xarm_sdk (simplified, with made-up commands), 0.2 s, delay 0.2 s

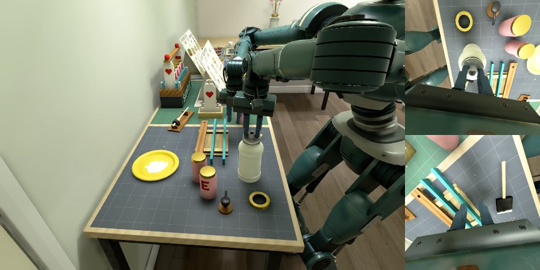R 352 -228 847, 1 0 -100, -79 61 -1, 28. L 361 0 928, 1 0 -100, 86 -51 1, 23. Base. Camera 586 569 1316, -11 -83 -54, -99 16 -5
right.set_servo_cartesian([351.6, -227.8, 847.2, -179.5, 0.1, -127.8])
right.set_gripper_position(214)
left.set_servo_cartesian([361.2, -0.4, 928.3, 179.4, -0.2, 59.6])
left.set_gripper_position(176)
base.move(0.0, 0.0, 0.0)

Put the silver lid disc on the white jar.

right.set_servo_cartesian([352.5, -217.8, 852.7, -179.8, -0.1, -127.7])
right.set_gripper_position(523)
left.set_servo_cartesian([361.1, -0.1, 928.8, 179.5, -0.2, 59.5])
left.set_gripper_position(292)
